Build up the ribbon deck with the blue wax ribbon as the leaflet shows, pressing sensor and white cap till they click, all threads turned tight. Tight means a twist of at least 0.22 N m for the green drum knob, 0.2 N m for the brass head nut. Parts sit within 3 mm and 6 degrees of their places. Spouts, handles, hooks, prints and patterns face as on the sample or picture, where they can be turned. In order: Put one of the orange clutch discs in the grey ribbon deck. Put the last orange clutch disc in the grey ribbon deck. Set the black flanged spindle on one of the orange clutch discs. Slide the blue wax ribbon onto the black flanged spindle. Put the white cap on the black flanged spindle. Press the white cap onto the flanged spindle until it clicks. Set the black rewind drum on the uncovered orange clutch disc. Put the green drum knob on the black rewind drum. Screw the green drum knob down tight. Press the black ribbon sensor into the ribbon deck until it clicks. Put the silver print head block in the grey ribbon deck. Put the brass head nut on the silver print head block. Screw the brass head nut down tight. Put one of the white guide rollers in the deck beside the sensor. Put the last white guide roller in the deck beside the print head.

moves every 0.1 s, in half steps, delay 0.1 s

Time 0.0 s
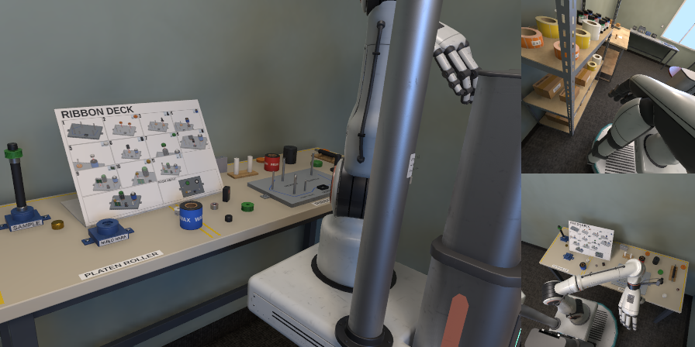C519 R623524508523596516558500418136t521485675i530648677m506649678r482650673l460647646e557475422

hold
Ri499500500m500498500
Ri497500500m500473498r500485502l500497502
Ri494500500m501437479r501441491l502469509
Ri493500499m502422446r502416458l509424494
Rm503443439r503428424l511413455
Rm502476455r501466433l506444432
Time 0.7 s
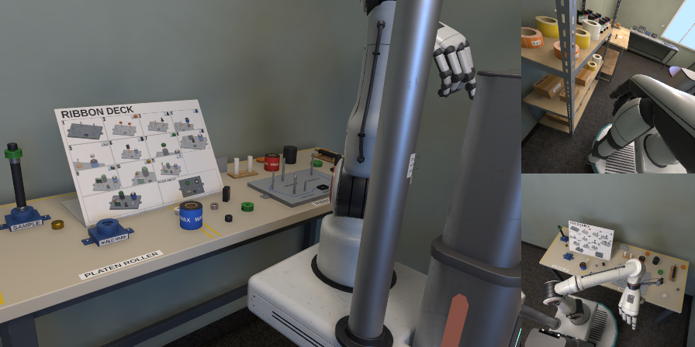C519 R622524508523596516558500418100t521484675i523644678m507567629r484563631l468571640e557475422

Rm501495482r501493464l502483451
Rm500498491r501500491l501500480
Ri499501500m500500494r501501497l501501493
R493504509500496500500t500506501i499496500l501502494
R487512524500488502500t500511501i500490500
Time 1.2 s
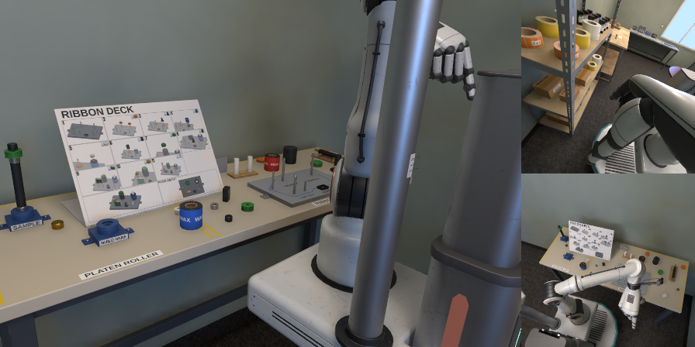C519 R622524509523596517560500420092t521488676i521640678m509562606r486557594l470555585e557475422

R479520541501480504500t500513501i500488500
R472524552501474504500t500513500i500489500
R467528559501470504500t500512500i500488500
R467530561501466506500t500513500i500488500
R467528561501462506500t500513500i500489500
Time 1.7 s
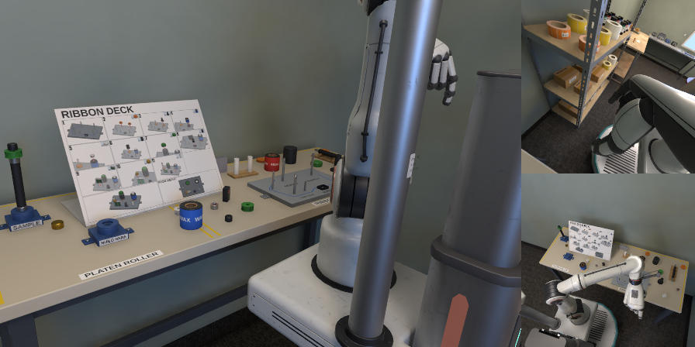C519 R615531523514597520577502436064t522506677i521622678m509562606r486557594l470556584e558475426

R469526558503462506500t500512500i500488495
R471526556503462506500t500510499i500488489
R473526554501462506500t500509494i501488482
R472524552501462506500t500510487i501494488
R472522552501464506500t500509484i501497491
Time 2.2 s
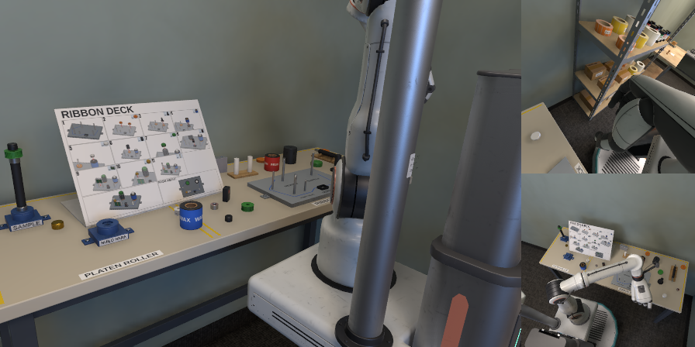C519 R606539538501598522594506466037t522524671i522603661m509562606r486557594l470556584e558475428

R474522552499464506500t500503491i501498495
R474524552499462506500t501504490
R476522551499462506500t502510492i499502517m500500498r500500498l500500499
R476520549499464506500t501502496i499506514m500500499r500499500l500499500
R474522552499462504500t500501500i500499498
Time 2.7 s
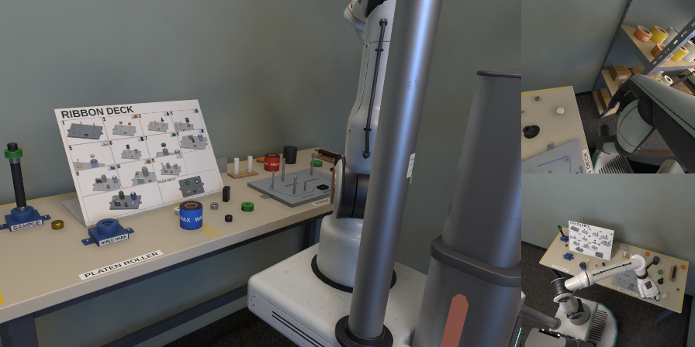C519 R599546552489598517599512499027t523535655i522605672m509562605r486557593l469556584e559475434

R474524552499462504500t500506503i503484484m500500498r500500499l501500499
R474524552499464504500t501521497i505472480m500500495r500500496l501501496
R473522554499464504500t503531490i506470483
R473522554499464504500t500491499i498511501m500500503r500500502l500500502
R473524554497462504500t499480501m500499505r500500503l500500503
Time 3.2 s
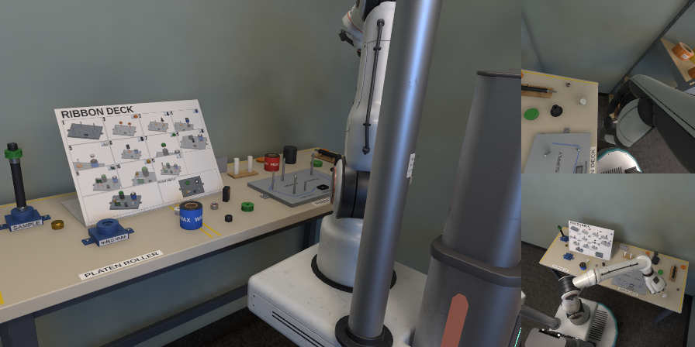C519 R591552567481598507593516532000t525555651i528577649m509562601r486557590l470556581e560476443

R473526556496462502500m500500503
R471526558498464502500i499508501m500500501r500500501
R467526559498464502500i500502500
R467526561496464502500m500500501
R467526561496466502500
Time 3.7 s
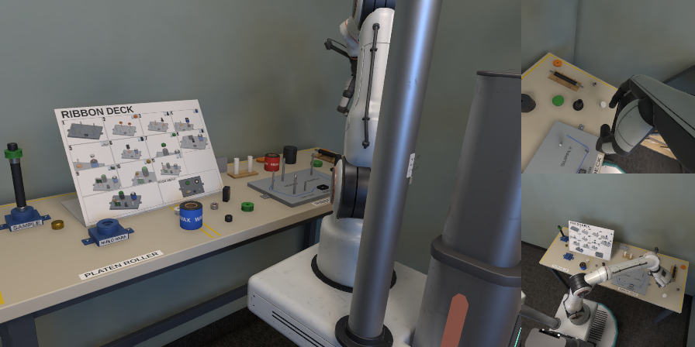C519 R583560582478597494576521561028t523532654i523601656m509562605r486557593l470556584e562481458

R467528561496468502500
R471524556498472500500
R472522552500476500500
R475518543500480502500
R478516535500484502500
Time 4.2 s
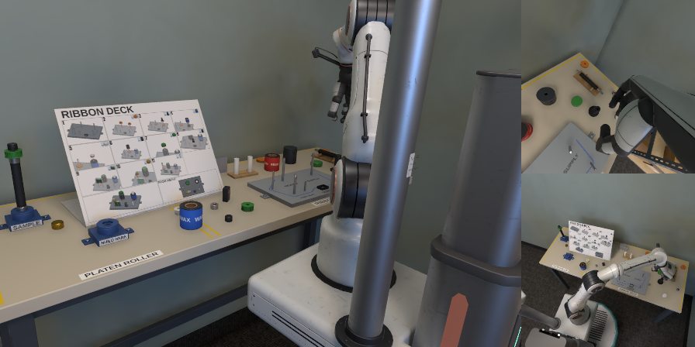C519 R575567596480597485558524577028t523532654i523601656m509562605r486557593l470556584e562489474

R487510524500490500500
hold
hold
hold
hold
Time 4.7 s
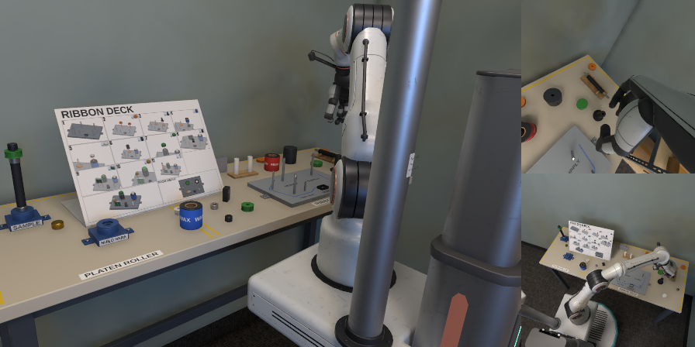C519 R573569600481597484555525580028t523532654i523601656m509562605r486557593l470556584e562491477

hold
hold
R499496496
hold
R499496496
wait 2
B500499500
B498491500
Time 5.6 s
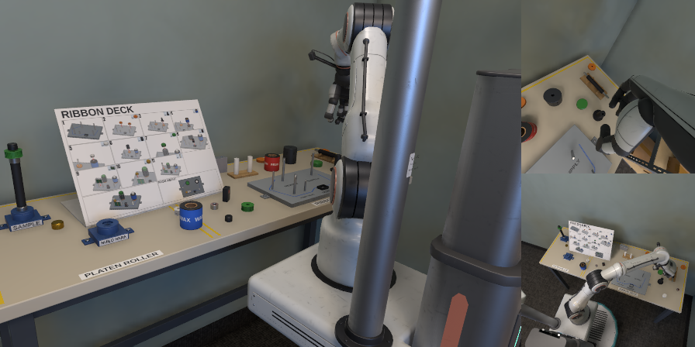C519 R573568599480597484555524580028t523532654i523601656m509562605r486557593l470556584e562490477

B496477501
B494462501
B492451501
B491444501
B491443501
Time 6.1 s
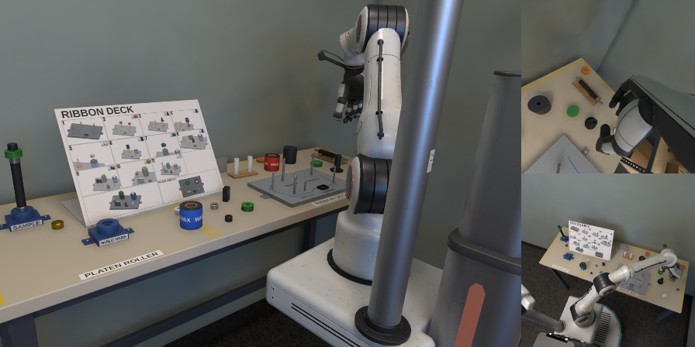C519 R587568610481597484555524580028t523532654i523601656m509562605r486557593l470556584e579490489

B492447501
B493457501
B495468501
B497482500
hold
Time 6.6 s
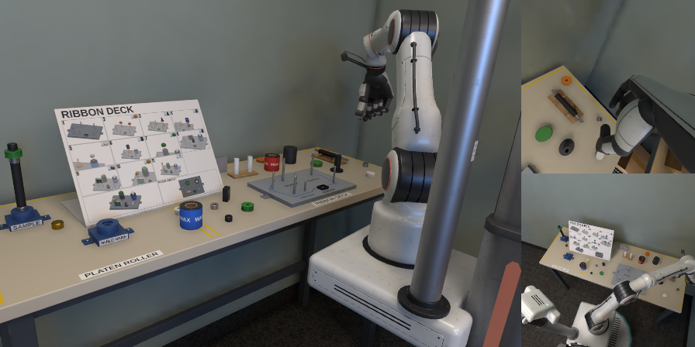C519 R607568624480597484554525580028t523532654i523601656m509562605r486557593l470556584e597490501

hold
hold
hold
hold
hold
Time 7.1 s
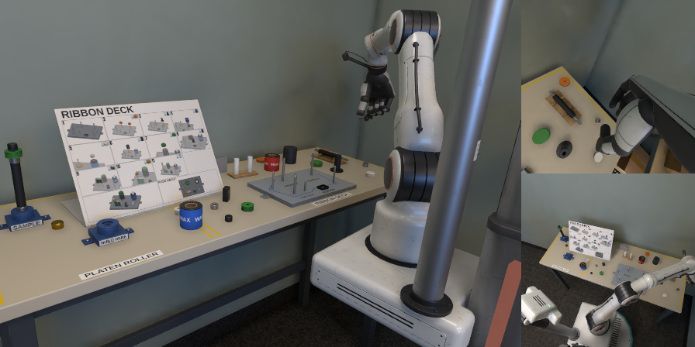C519 R607568624481597484554524580028t523532654i523601656m509562605r486557593l470556584e597491502

hold
R489510511502494498500
R479524529504488498500
R469538544505480495500
R464544553507472493500
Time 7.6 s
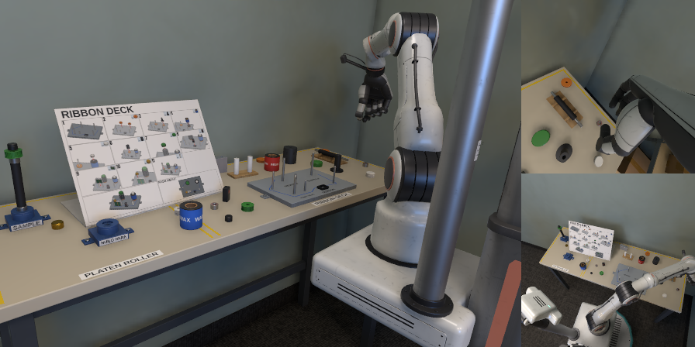C519 R604572629483597484550523584028t523532654i523601656m509562605r486557593l470556584e596494506

R461548555509468493500
R463546557511466495500
R463544555513464494500
R464544553513464494500
R464544551514466496500
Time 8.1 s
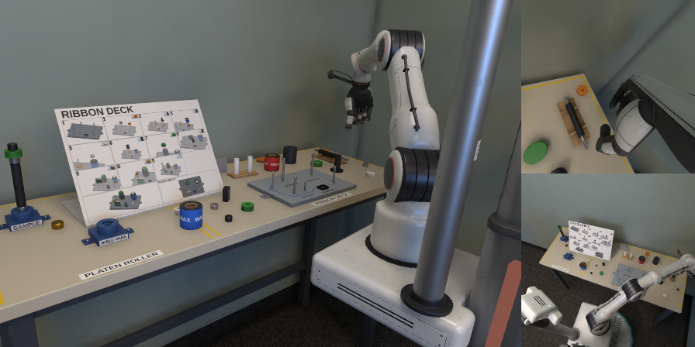C519 R595586644494599487522514597028t523532654i523601656m509562605r486557593l470556584e594504517

R466544551514466498500
R466544551514466498500
R466542553514466500500
R468540548514470500500
R472538546512476500500
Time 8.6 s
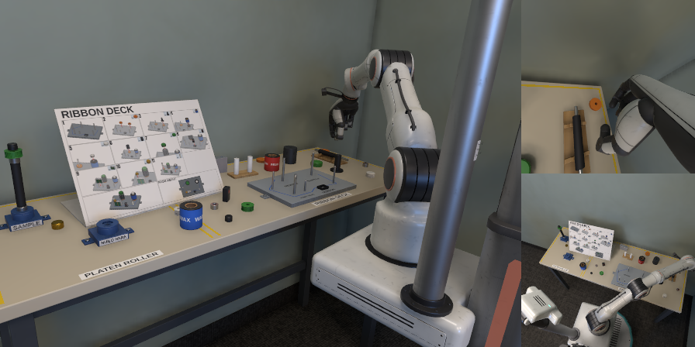C519 R585600661500600497487503599028t523532654i523601656m509562605r486557593l470556584e593518528

R476532537510480503500
R482530531508484503500
R488524520506490501500
R491518511
R497508504
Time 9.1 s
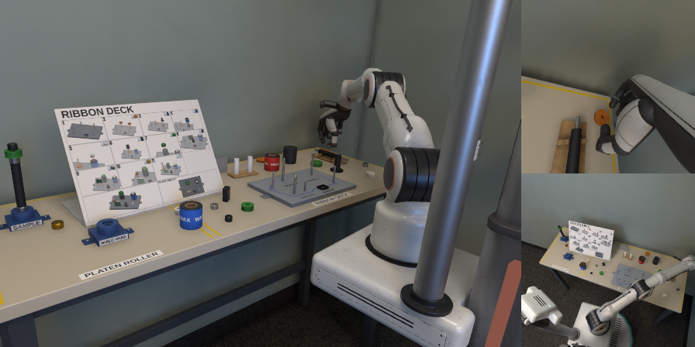C519 R581608668500600502475498597028t523532654i523601656m509562605r486557593l470556584e593530534

R500500500502500502500
hold
hold
hold
R500502498
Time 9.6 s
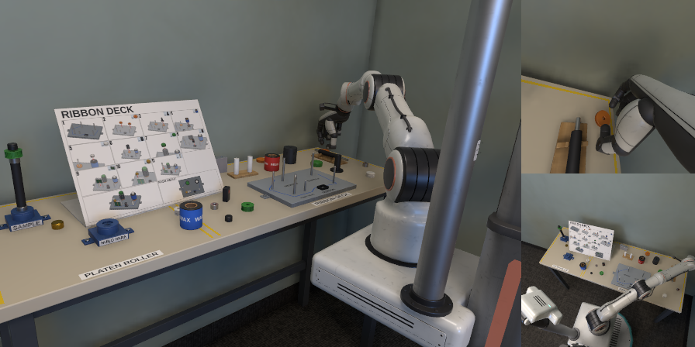C519 R581608669499600503475497597028t523532654i523601656m509562605r486557593l470556584e593530534

R500506498
R500508498
R500506498
R500506498
R500508498
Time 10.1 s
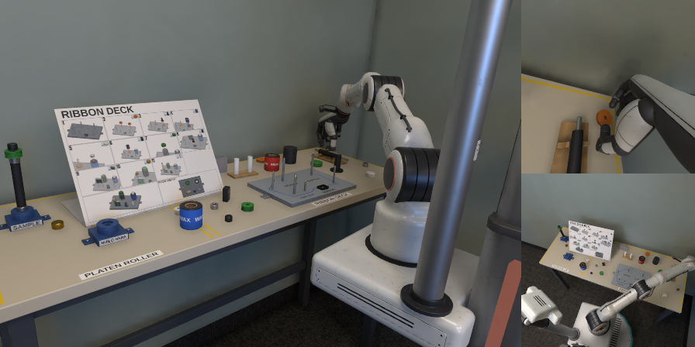C519 R581611669499600502475497597028t523532654i523601656m509562605r486557593l470556584e593531534

R500508498
R502508498
R502506498
R499506496
R499506496
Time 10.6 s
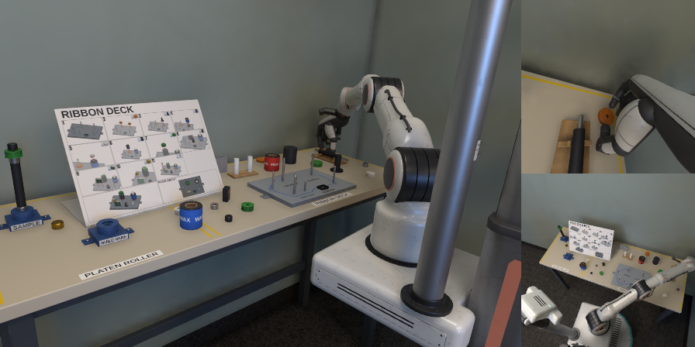C519 R581614669499600502475497597028t523532654i523601656m509562605r486557593l470556584e593532534

R500506498
R500506498
R500496498
Rt500500501
hold
hold
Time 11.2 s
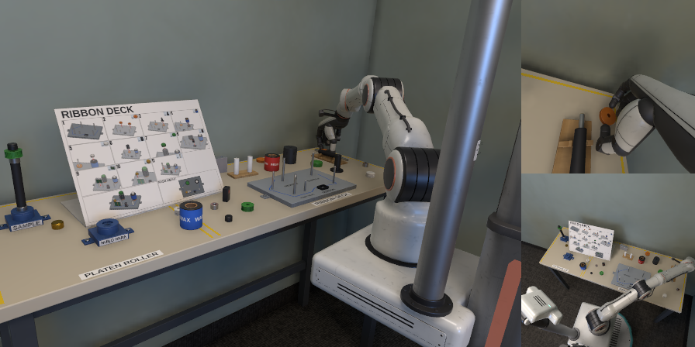C519 R581614669499600502475497597028t523532655i523601656m509562605r486557593l470556584e593532535

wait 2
Rt501503500i500499500
Rt501507500i500495500
hold
R500498498i501495500
Rt500500499i500499499
Rt500503498i501496498m500500497r500501497l501500498
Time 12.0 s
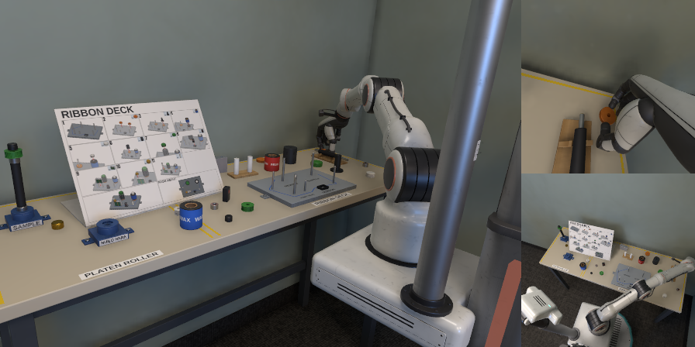C519 R581614669499600502475497597022t524537655i524598657m509562605r486557593l470556584e593532535

Rt500505498i501494497m500499495r500500496l501501496
Rr500500496
Rt501506499i501494499m500500495r500500496l501501496
Ri501494499m500500495r500500496l501501497
Rt501507499r500501496l500501497
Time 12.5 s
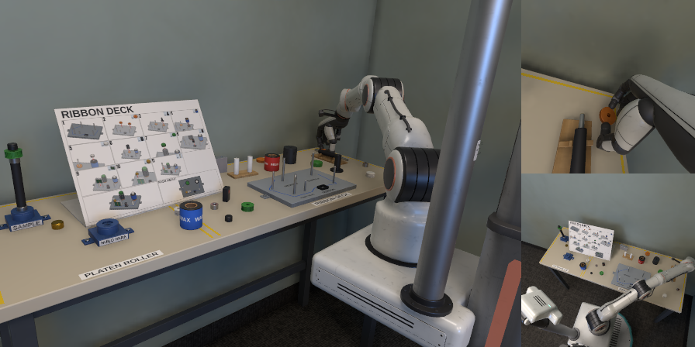C519 R581615669499600502475497597021t524537654i524597656m509561598r486557587l470557579e593532535

Rm500500496r500501496l500501497
R499484496m501500496r500501496l500501497
R499464494500502500500
R498438486502506500500m500501496r499501497l500501497
R495422474500508500500
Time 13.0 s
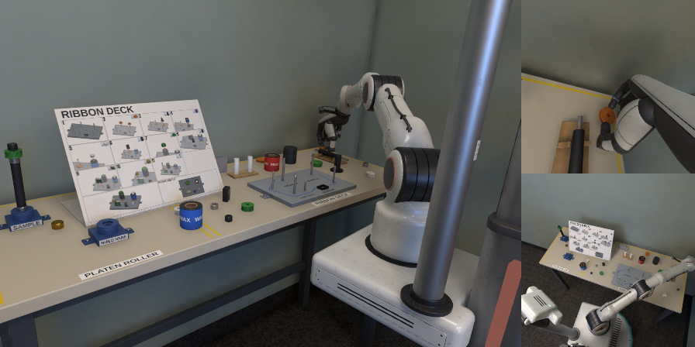C519 R581608668499600503477497597020t524537655i524597656m509561592r486558582l470559575e593527533

R488416455500510500500r499502498l500501498
R482422438500512500500m500502498r500502498
R478436420500514498500
R476450408498514498500
R473464399496516501500
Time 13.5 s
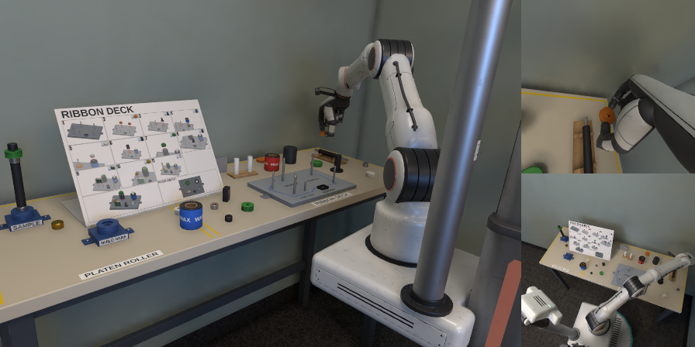C519 R576590651499600504488496599022t524537655i524597656m509564589r486560580l469560573e590502515

R473474395496516501500
R470484393498516498500
R473490395498516498500
R473494395496516499500
R473498395496518499500
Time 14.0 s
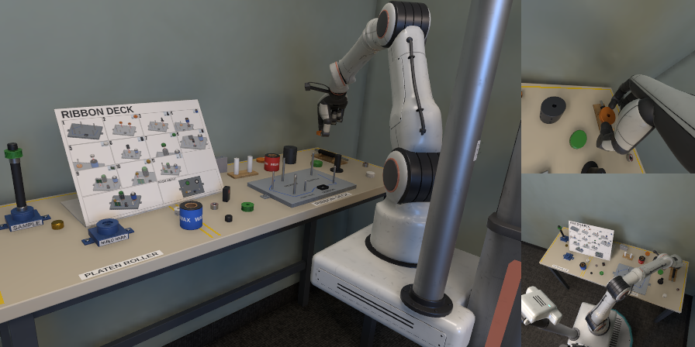C519 R568585623500600504504496600022t524537655i524597656m509564589r486560580l469560573e586484491

R471500395496516499500
R471500395496516501500
R473500397496516501500
R475502400496514499500
R476502408496512499500
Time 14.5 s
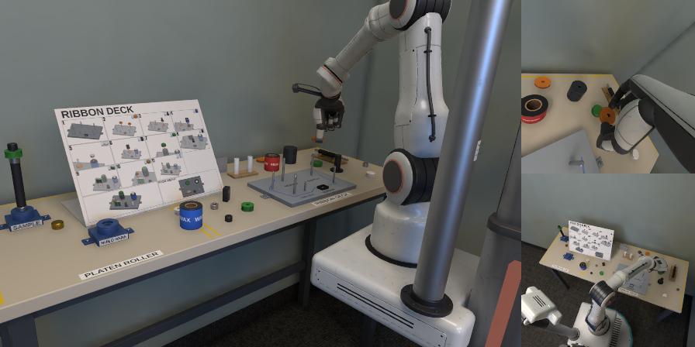C519 R560585593500600504521496598022t524537655i524597656m509564589r486560580l469560573e587477470

R478500420496510499500
R482500434496508501500
R485502445
R491506461496504501500
R493510475
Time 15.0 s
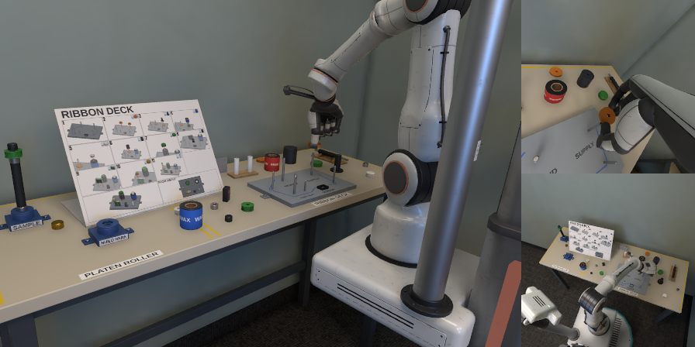C519 R556586578500600503526497596022t524537655i524597656m509564589r486560580l469560573e589475458

R496510486
hold
hold
hold
hold
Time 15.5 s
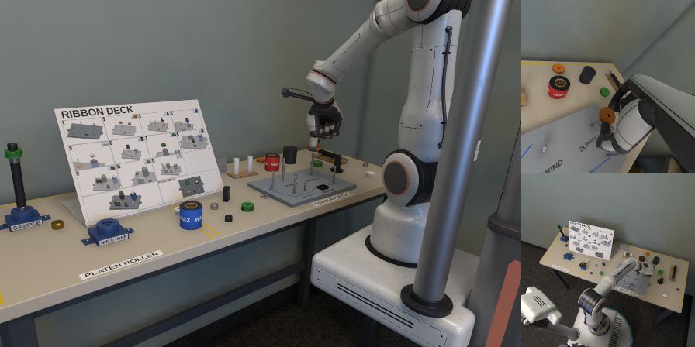C519 R555587577500600502526498596022t524537655i524597656m509564589r486560580l469560573e589475458

hold
R500500500
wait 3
R502502500
R502506500
R502510500
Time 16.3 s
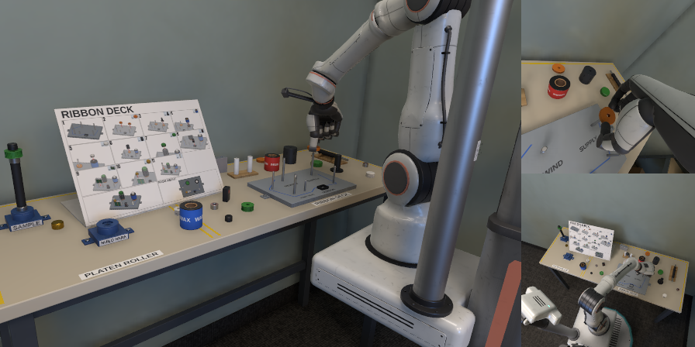C519 R555588577500600502526498596022t524537655i524597656m509564589r486560580l469560573e589475459

R502510500
R502510500
R500510500502500500500
R500510500
R500510498
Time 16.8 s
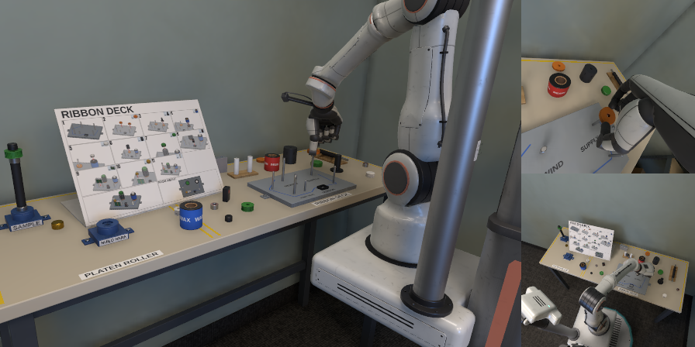C519 R555591577500600503526497596022t524537655i524597656m509564589r486560580l469560573e588475460

R502506498
hold
hold
R500500500
R500512500
R500526500
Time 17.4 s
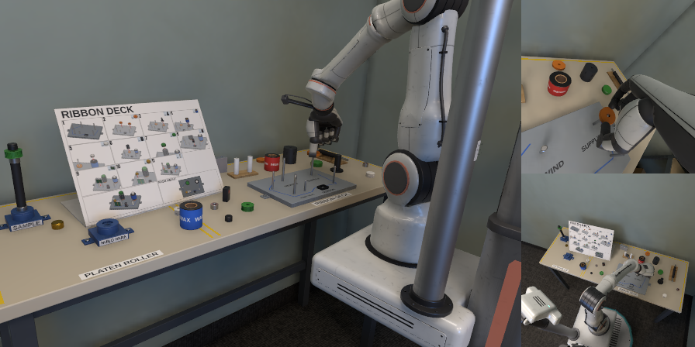C519 R555593577500600503526497596022t524537655i524597656m509564589r486560580l469560573e588475461

R500538500
R502542500
R500540500
R500540498
R500538498
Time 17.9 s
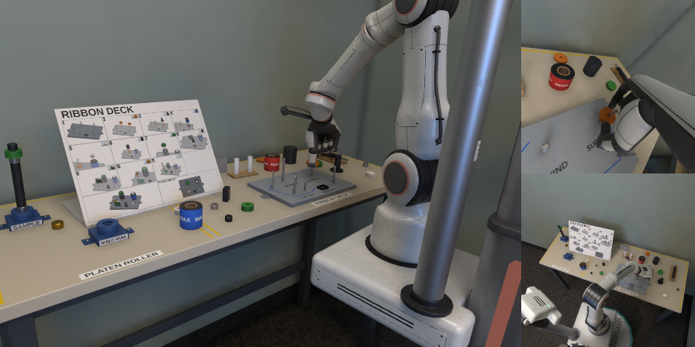C519 R555603577501600503526497596022t524537655i524597656m509564589r486560580l469560573e585477467

R502536500
R502528500
R500520500
R500510500
hold
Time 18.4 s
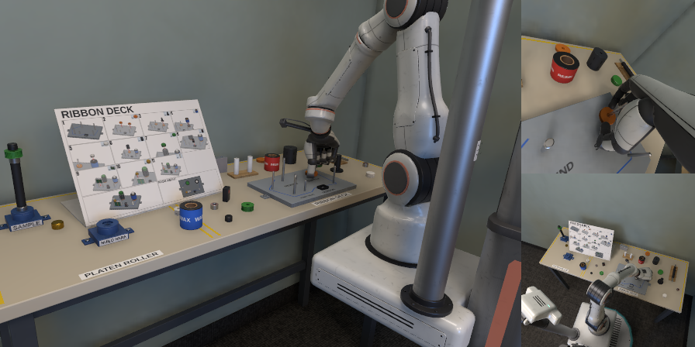C519 R555611577500600503526497596022t524537654i524597656m509564589r486560580l469560573e583478472

hold
R500500500
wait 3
Rt502506498i500495498r499501499
Rt501502499i500498499r500501500
Rt500499500i500501500r500499500
Rr500499500
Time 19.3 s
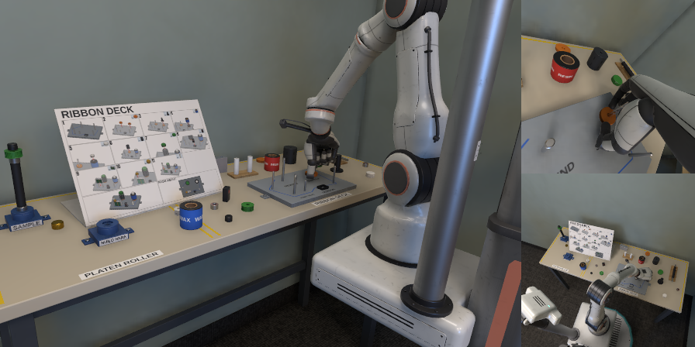C519 R555611577500600503526497596024t524536654i524598656m509564589r486560580l469560573e583478472

Rt499498500i500502500
Rt500498500i500502500
Rt500497500i500503500
Rt500497501
Ri500502500
Rt500497501r501501500l499500500
hold
Rt499498500
Ri500499500r499500500l501500500
Rl501500500
hold
R502498498t500499501
R502486498
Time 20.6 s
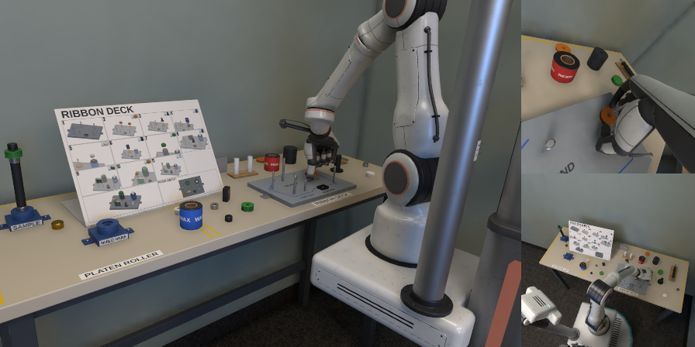C519 R555611577500600503526497596029t523532654i524601656m509564589r486560580l468560573e583478472

R502468500t500500501
R500442500500502500500m500498506r500499502l501499502
R496424501500504500500m500497510r500497509l501497507
R472438520500506500500m500498512l502495506
R445468545498506498500m500500509r500499505l501498507
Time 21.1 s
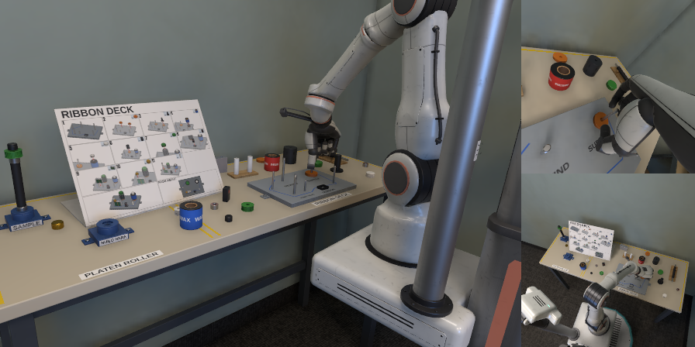C519 R555598578500600504529496596028t523532655i524601656m509561596r486558585l469557577e586476465

R428492566498508498500m500501506r500500503l500501504
R424498572500508500500m500501504r500500503l500501504
R427498574500508500500m500500502
R427498576502508502500m500500501r500500503
R427498578502508502500r500500503l501499501
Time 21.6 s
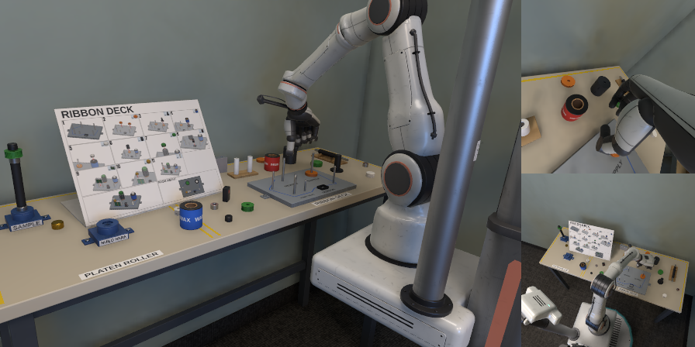C519 R535595596502600501536498593028t523532655i524601656m509562605r486557591l469556583e572484485

R429496576502508502500
R433500573502508502500
R438506568502506502500
R447520557502504500500
R459532545504504499500
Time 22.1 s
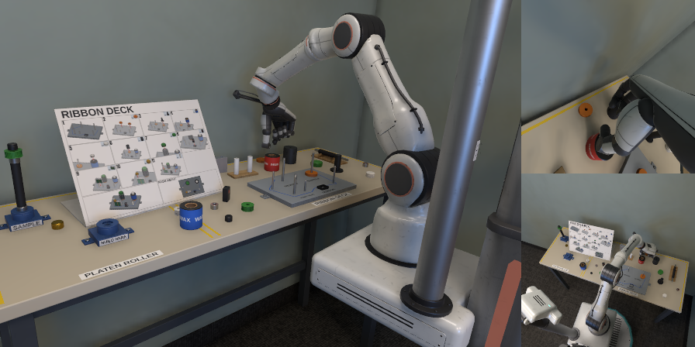C519 R517597616502600501542498591028t523532655i524601656m509562605r486557594l470556584e559499503

R475540529504504501500
R488540516
R497534504
R500524500502500502500
R502512498
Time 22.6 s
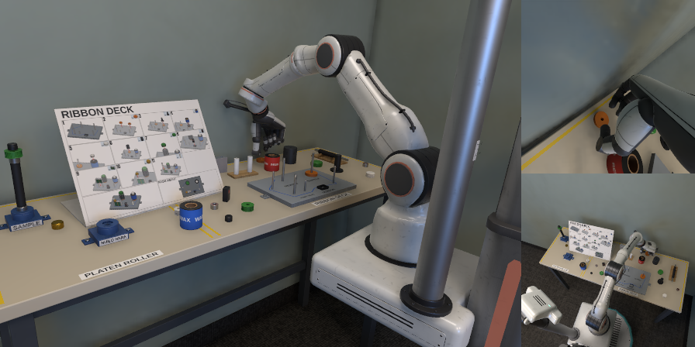C519 R512607622502600502544498590028t523532655i524601656m509562605r486557594l470556584e554507508

hold
hold
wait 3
R502496500
hold
hold
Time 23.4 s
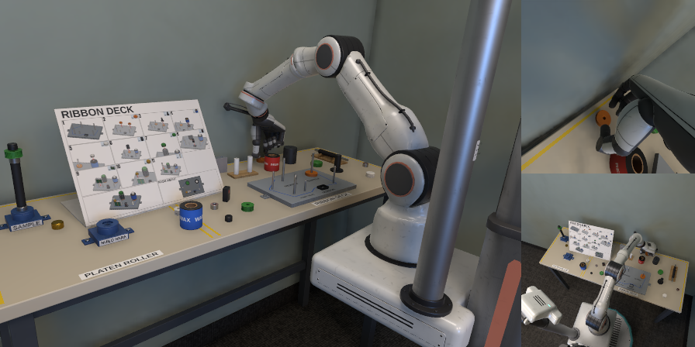C519 R512608622501600502544497590028t523532655i524601656m509562605r486557594l470556584e555506508

hold
R500500498
R502504498500502500500
R502508498
R504508499500502500500
R504508499
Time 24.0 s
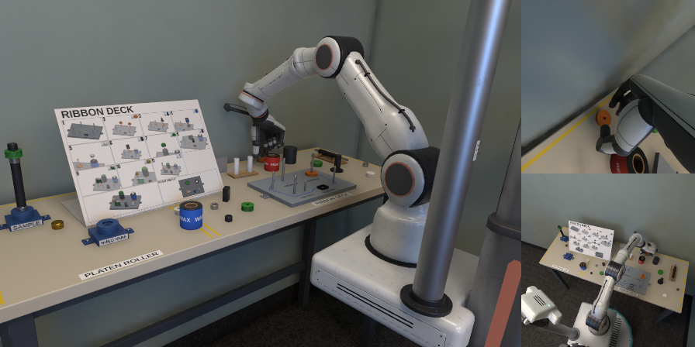C519 R512610622502600502545497589028t523532655i524601656m509562605r486557594l470556584e554507508

R502508500
R502508498
R502508498502502500500
R502508498
R500508498500500500500
